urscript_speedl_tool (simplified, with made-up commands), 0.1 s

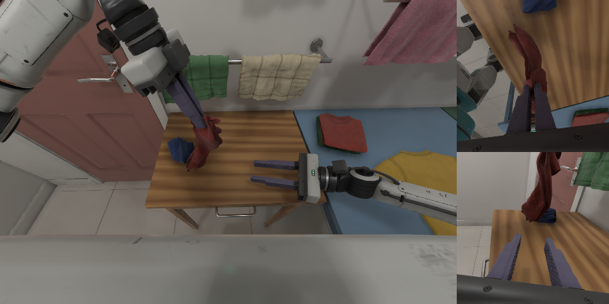R 87 423 214, -93 26 25, 27 0 96, 43. L -67 262 267, 36 93 -8, 20 1 98, 7. Base. Head 0 56. Camera 1328, 0 83 56, 100 0 0

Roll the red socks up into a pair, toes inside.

right: speedl(in_tool([0.000, 0.000, 0.000, 0.00, 0.00, 0.00]), a=5)
right: rq_move(170)
left: speedl(in_tool([-0.003, -0.041, -0.058, 0.04, -0.16, 0.03]), a=5)
left: rq_move(244)
set_base([0.000, 0.000, 0.00])
set_head([0.00, 0.00])
